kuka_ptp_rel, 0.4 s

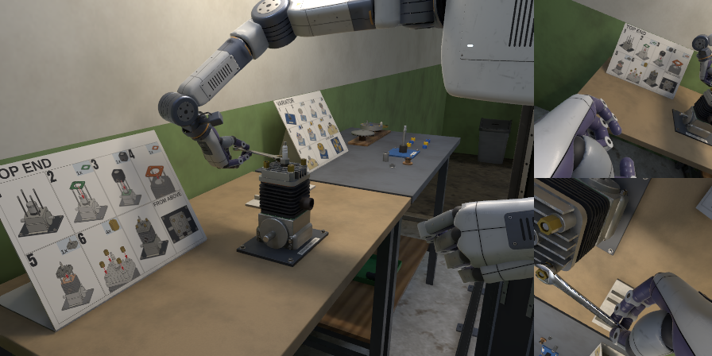R joints 83 59 -123 68 98 -99 -11, 335 -529 204, -96 -27 -11, 9 11 -99, 0, tips 16 38 124, 24 54 125, 7 53 125, -10 43 56, -22 42 51. L joints 2 30 2 110 89 -82 5, 411 161 251, -41 -71 -57, -86 50 0, 17, tips 17 -24 107, 17 -70 108, 6 -44 74, -10 -40 66, -22 -39 60. Torso joints 902. Base. Camera 839 453 469, -48 -83 -29, -86 50 0

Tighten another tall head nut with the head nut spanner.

R: PTP_REL {A1 -0.80, A2 1.71, A3 0.75, A4 -1.18, A5 2.21, A6 -0.28, A7 1.73}
R: GRIP(0.0)
L: GRIP(17.3)
